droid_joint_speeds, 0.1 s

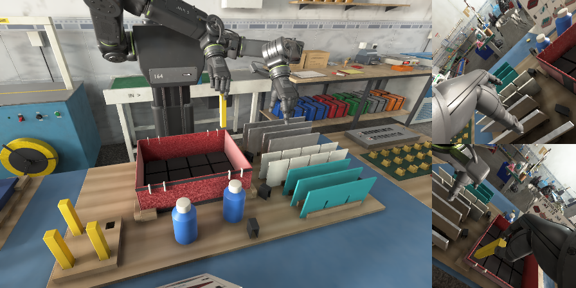R joints 123 -2 -104 107 84 -76 112, 402 126 258, -4 4 -100, 100 -1 -5, 6, tips 13 25 104, 15 51 106, 6 38 53, -8 35 47, -17 32 45. L joints 75 73 -70 123 61 -73 52, 494 284 208, 0 0 -100, -100 0 0, 61, tips 13 11 103, 13 -89 104, 5 -37 62, -8 -34 56, -18 -33 50. Torso joints 729. Base. Camera 1034 -86 482, -82 25 -52, 28 96 1

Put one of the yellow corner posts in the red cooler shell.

[-0.15, -0.14, -0.15, 0.04, -0.21, -0.02, 0.28, 1.00, 0.000, 0.000, 0.000, 0.000, 0.000, 0.000, 0.000, 0.000, 0.000, 0.000, 0.000, 0.000, 0.000, 0.000, 0.000, 0.00, 0.00, 0.00, 0.00, 0.00, 0.00, 0.00, 0.25, 0.000, 0.000, 0.000, 0.000, 0.000, 0.000, 0.000, 0.000, 0.000, 0.000, 0.000, 0.000, 0.000, 0.000, 0.000, 0.000, 0.000, 0.000, 0.00]
